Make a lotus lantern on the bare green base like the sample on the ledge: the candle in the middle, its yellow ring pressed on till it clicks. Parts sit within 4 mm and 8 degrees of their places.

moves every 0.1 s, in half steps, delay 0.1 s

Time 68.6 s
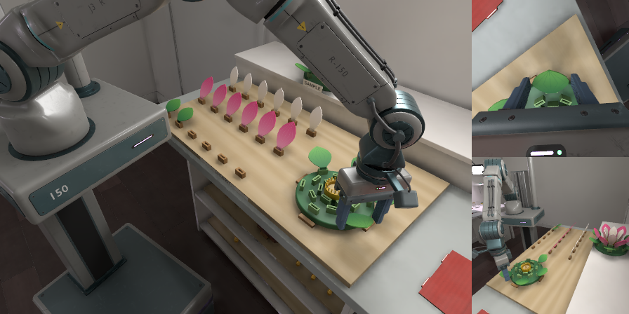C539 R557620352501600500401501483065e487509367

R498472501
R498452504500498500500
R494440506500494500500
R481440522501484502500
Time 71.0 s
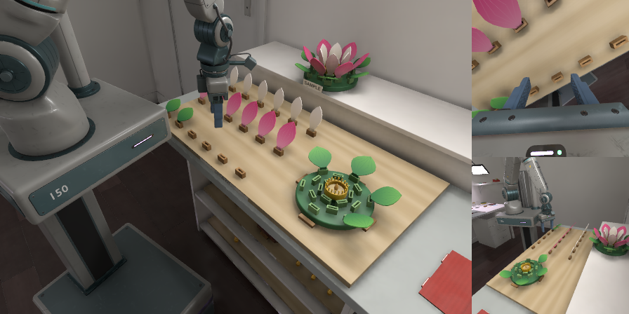C539 R479611437497600499527500404065e457474405

R422508586498452501500
R421508585499454503500
R425510582501456502500
R439516568500466500500e492516550
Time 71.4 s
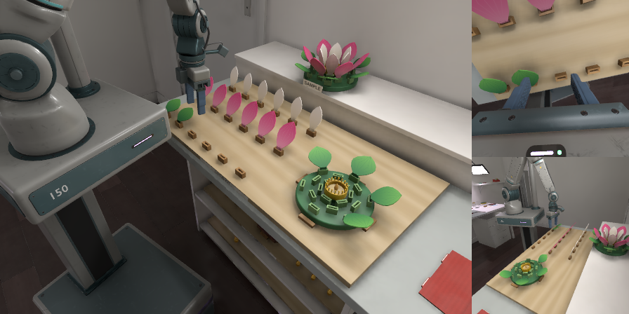C539 R463613455496600497557500418065e453476418

R458524546500480500500e500520543
R478522521
hold
hold
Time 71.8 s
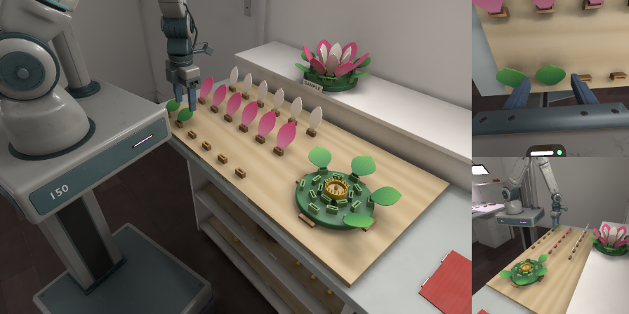C539 R457617461497600497565500424065e453479424

R502500499
hold
R500506500
R501518497
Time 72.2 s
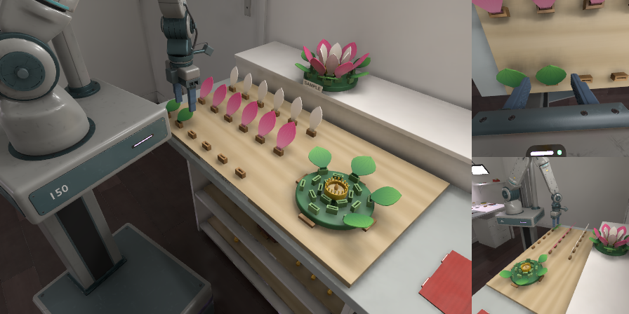C539 R457617461496600497564500423065e453479425

R499528496501500502500
R499532498
R499528498
R500522500
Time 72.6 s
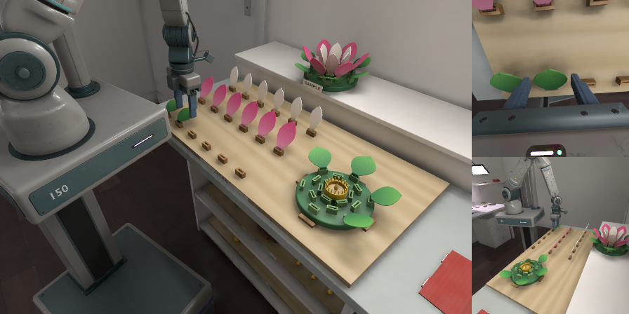C539 R457623461496600498564501423065e455483428

R499514498
hold
hold
hold
R500498500500500500496
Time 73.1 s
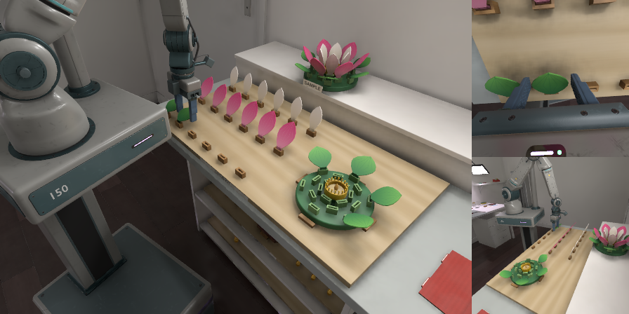C539 R457625461496600498564501423065e456485430

hold
R500500500500500500496
hold
R500500500500500500496
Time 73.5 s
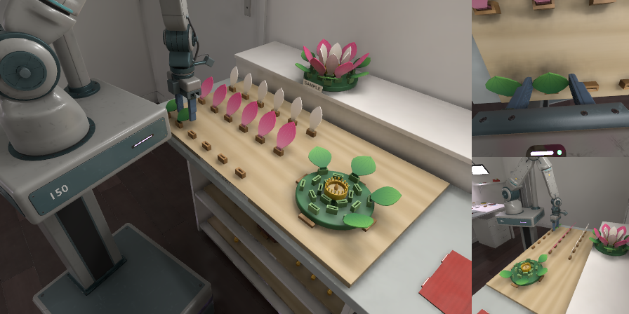C539 R457625461496600498564501423058e456484430

hold
R500500500500500500496
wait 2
R500482500
R502462499
R505440497502490499500
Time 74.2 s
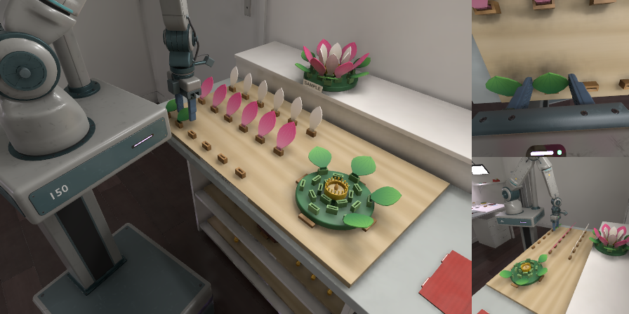C539 R457623461496600498564501423057e455482427

R511432491502476499500
R529432474500462500500
R548440452500452500500
R565462434500444500500
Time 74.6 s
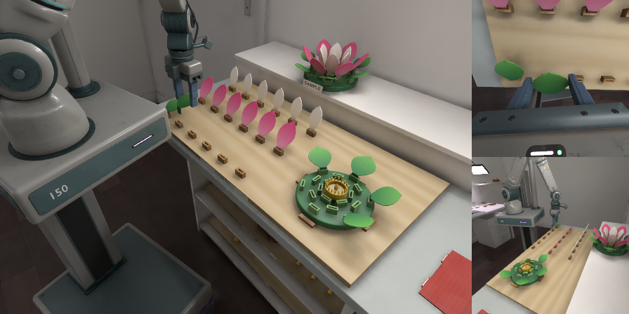C539 R461609457497600498578501438057e454474412

R573484421500440500500
R575496418501438502500
R577498417503438501500
R577496417502440499500
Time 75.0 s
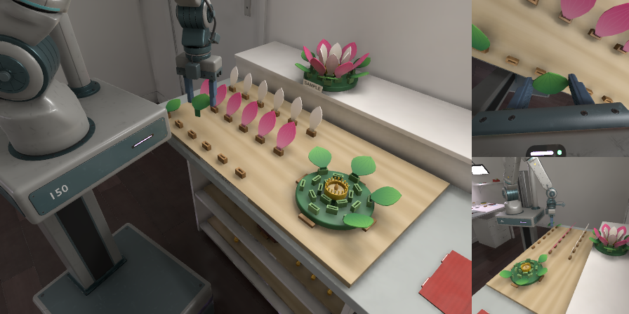C539 R477605441498600498597501476057e460474395

R577496417502440499500
R576496419503438501500
R577498417503438501500
R575498418503440501500e520530406
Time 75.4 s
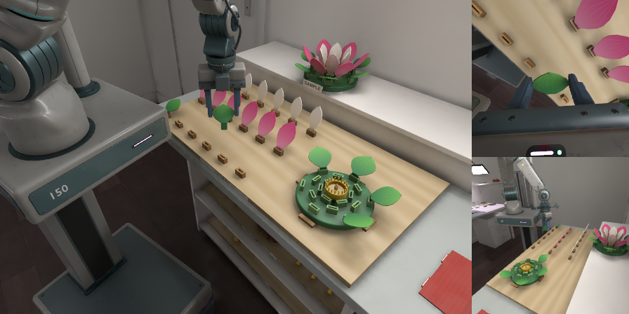C539 R491605426499600499599501513057e463476381

R576496419501440502500e518534407
R576496419501438502500
R576498419503438501500
R575498418503440501500
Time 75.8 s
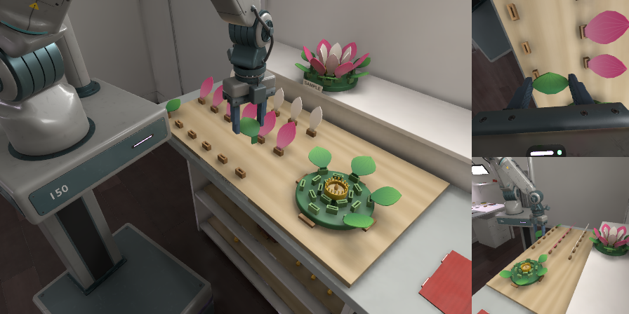C539 R507604409499600500584501554057e467483362

R575498418501440502500
R573508421501440502500
R565520431501444502500
R546536449500458500500
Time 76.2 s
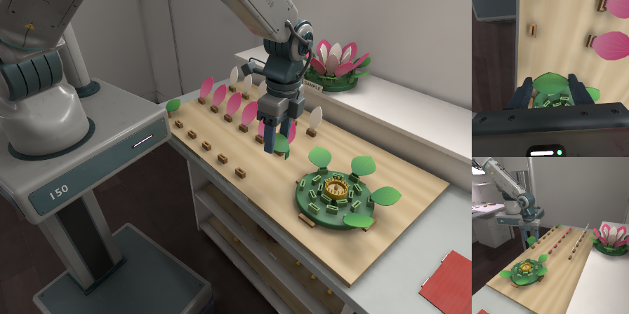C539 R524604391497600501550500587057e470496344

R523544473500472500500
R509540492
R503528498
R500514500
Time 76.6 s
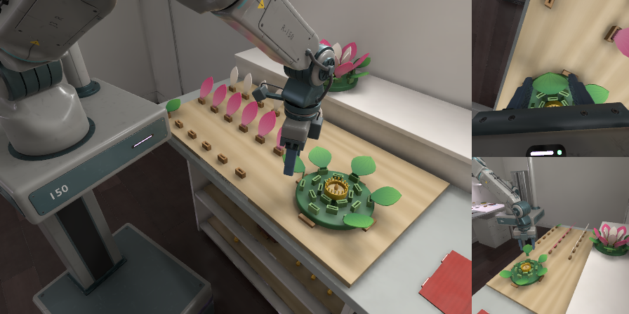C539 R529612385497600501534500594057e473502342

hold
hold
hold
R500502500502498499500
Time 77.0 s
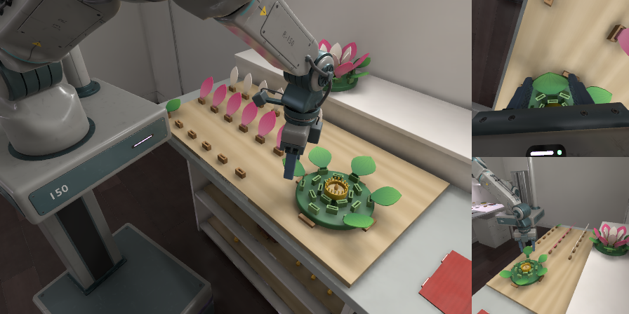C539 R529614385497600501535500594057e474503342

R499506498
R499514498502498499500
R500520500
R500524500
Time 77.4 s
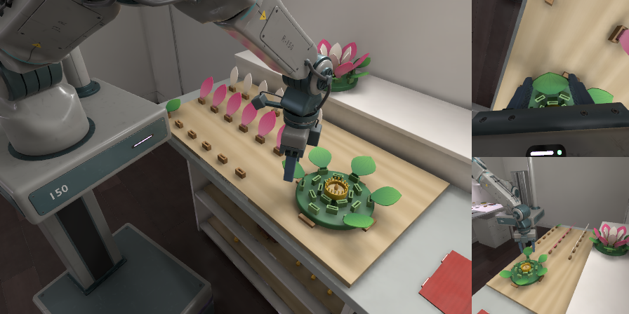C539 R529616385498600502533499594057e474504341

R502524499
R502516499
hold
R500500500
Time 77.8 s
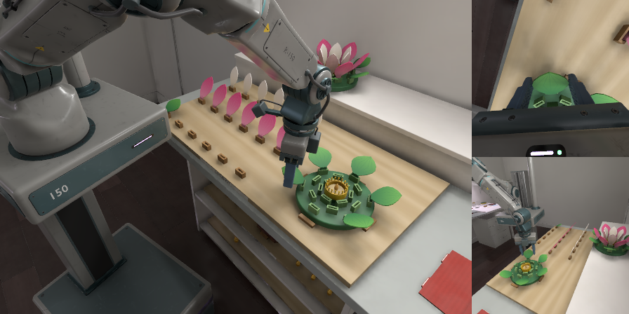C539 R529619385498600502533499594057e476506342

hold
R500500500500500500510
R500500500500500500508
hold
hold
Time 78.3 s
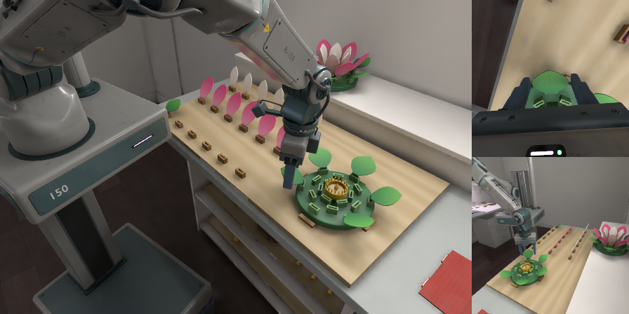C539 R529620385498600502533499594065e476506342

R500496500
R500480500
R500460500e486484493
R498444504500506500500
R491440508500514500500
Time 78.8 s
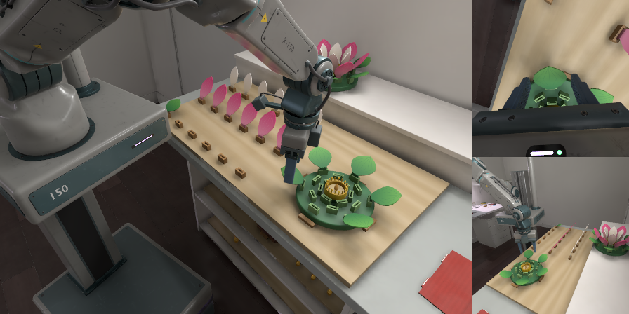C539 R529614385498600502534499594065e474504341

R472448530500528500500
R449462554499542498500
R432484575499552498500
R423500583499556498500
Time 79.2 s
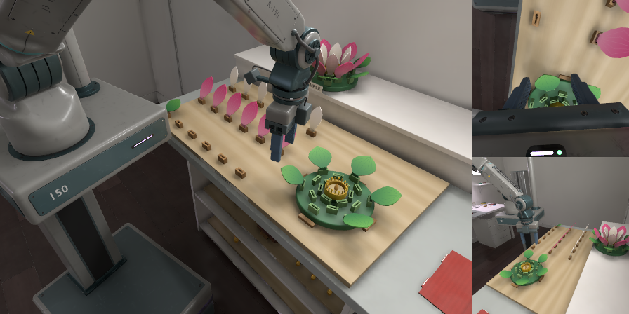C539 R522605393499600502554499584065e469494345

R420508586499558498500
R421508587499558498500
R421508587497558499500
R421508587497558499500
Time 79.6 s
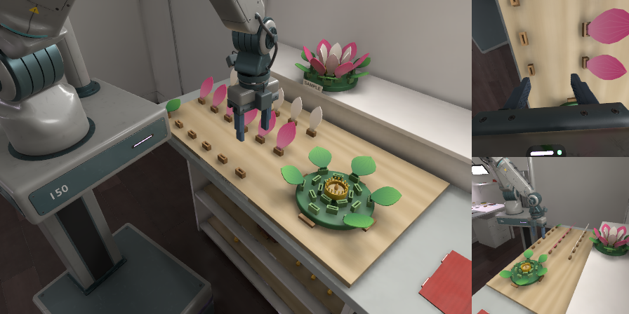C539 R503607413501600500586499551065e468482366

R420508586497560499500
R420508586499560498500
R420508586497558499500
R420508586497558499500
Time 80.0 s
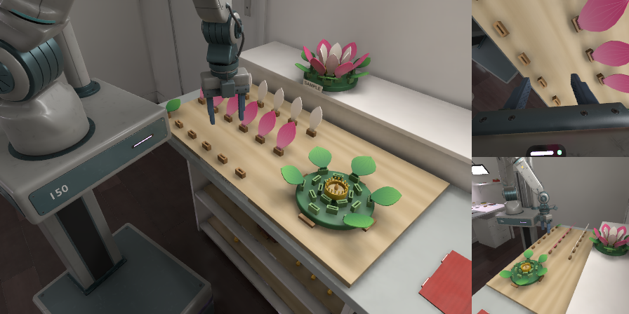C539 R489608429501600499599499517065e465478382

R420508586497558499500
R420508586500560500500
R418510587498560501500
R421510587498558501500
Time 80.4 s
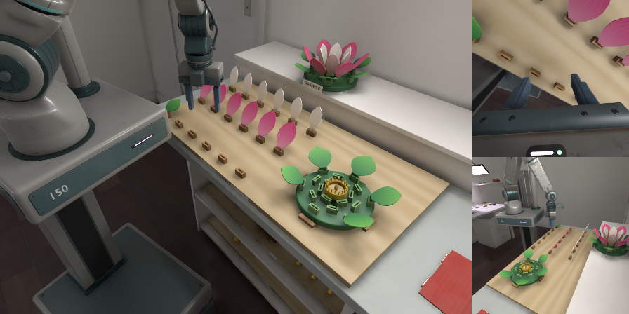C539 R470611449499600497595500470065e459476408

R419508588498558501500
R421508587500558500500
R423510583500556500500
R429514577498550501500e470518567
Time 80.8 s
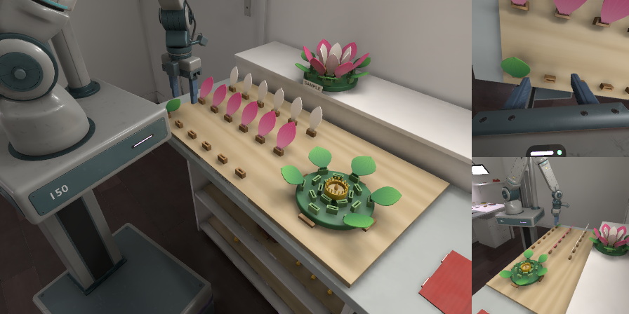C539 R455612465498600496578500438065e453477421

R448520555498532501500
R469526530500514500500
R488518510
hold
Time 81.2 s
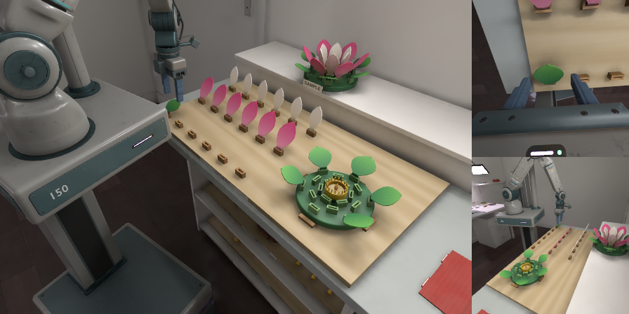C539 R445617475496600496565499424065e448482434

hold
hold
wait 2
R500512500503502501500
R497524499
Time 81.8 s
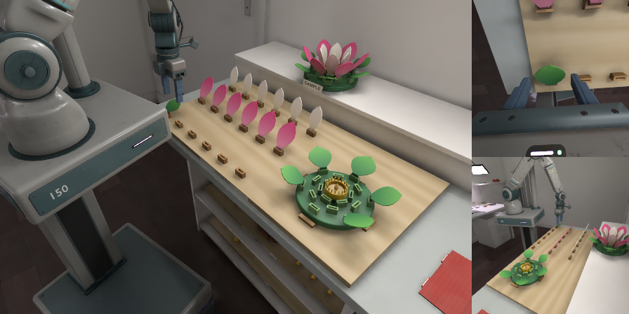C539 R446617475496600496565500424065e448482434

R497532499
R497530499
R499526498
R499518498
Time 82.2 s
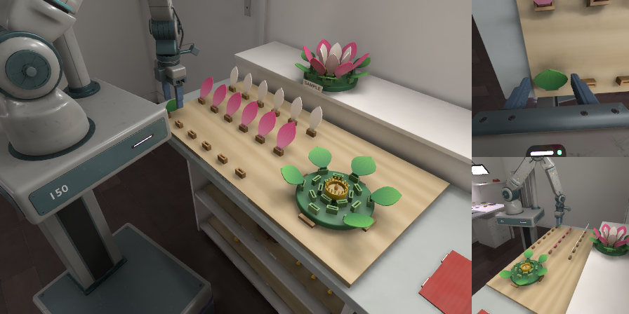C539 R445623475496600497564501423065e449486438

hold
R500502500
hold
R500500500500502500496
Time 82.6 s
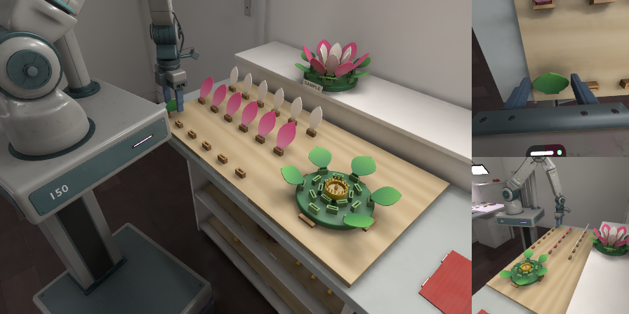C539 R445625475496600497564501423065e449487439

hold
R500500500500500500496
hold
R499500498500500500496
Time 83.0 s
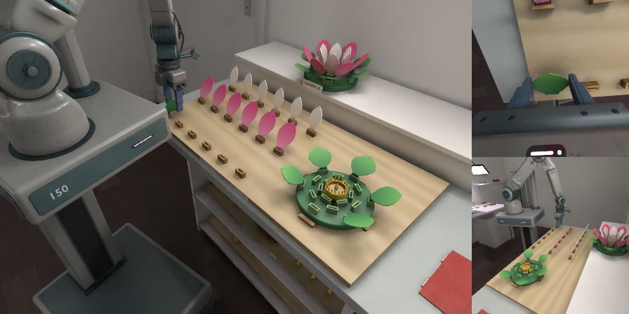C539 R445625475496600497564501423057e449487439

hold
R499500498500500500496
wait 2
R500482500
R502460499500502500500
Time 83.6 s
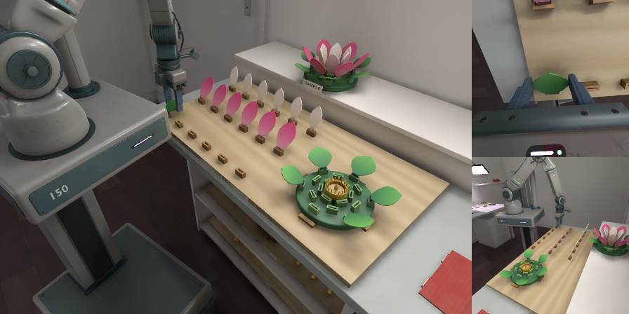C539 R445625475496600498564501423057e449486439

R507434496502514499500
R513422487502528499500
R531428463500544500500
R549446440500558500500
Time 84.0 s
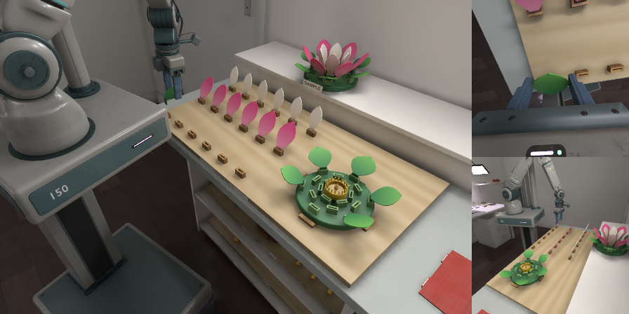C539 R447611473497600499553501415057e446478430

R564468418500566500500
R568484410502568499500
R570492406501570497500
R572494405499570498500
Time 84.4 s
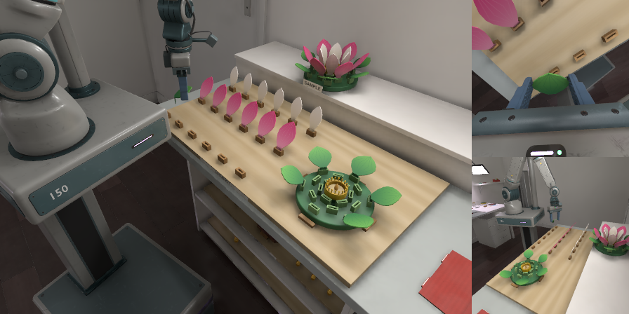C539 R462605454497600501502501400057e445470414

R570494406499568498500
R572492405499568498500
R571492404499570498500
R571494404499570498500
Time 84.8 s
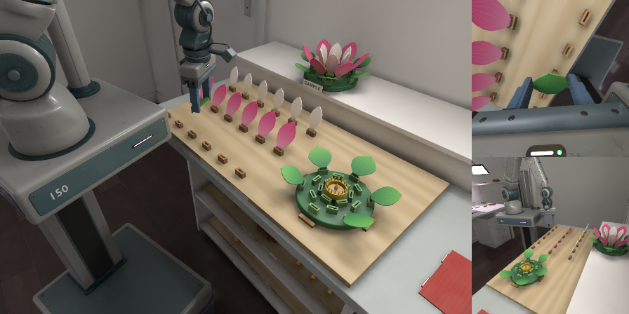C539 R477604434498600502454501411057e447468404

R570494406498568497500
R570494406496568498500
R570492406497568499500e519504464
R572492405499568498500
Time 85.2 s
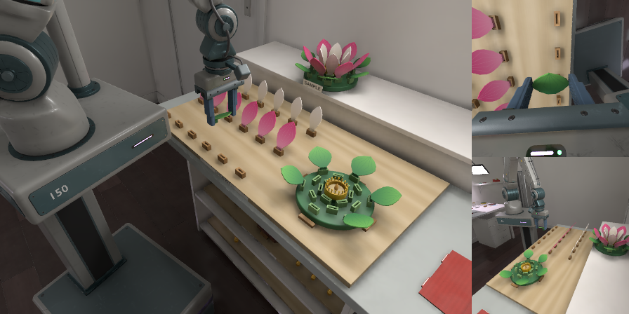C539 R492602415500600501417500444057e450468397

R571494404499568498500
R570494406497568499500
R570494406497570499500
R572492405497570499500
